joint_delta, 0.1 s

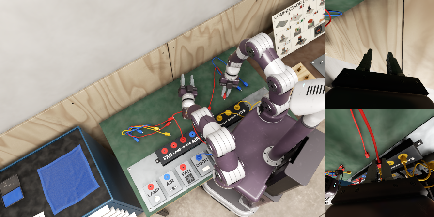R joints 21 10 52 102 -144 -36 5, 315 -206 107, -8 40 -91, -86 -49 -13, 15. L joints -26 34 73 48 -28 -66 -9, 532 -150 160, 62 -78 -6, 75 57 34, 42. Torso joints 789. Base. Camera 32 450 1554, 32 -24 -91, -78 -61 -12

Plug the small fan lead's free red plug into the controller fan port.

R501502499498499499500486 L499502499499500501500500 B522523439
